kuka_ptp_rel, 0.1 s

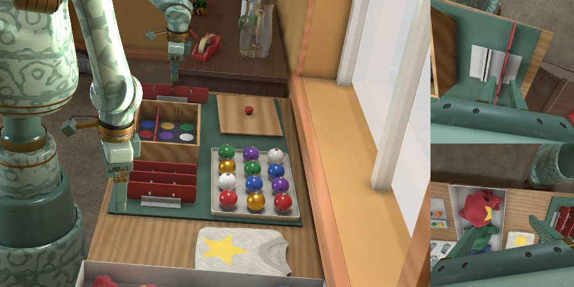R joints -6 132 -66 117 -37 20 131, 154 -579 1021, 0 0 -100, 0 100 0, 110. L joints 69 36 -97 78 -127 78 7, 483 236 866, -1 0 -100, 28 96 0, 28. Torso joints 432. Base. Camera -31 -1631 1768, 29 81 -51, 95 -29 9

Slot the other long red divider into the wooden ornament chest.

L: PTP_REL {A1 -0.83, A2 -0.54, A3 -0.13, A4 -0.88, A5 -0.49, A6 -0.94, A7 0.22}
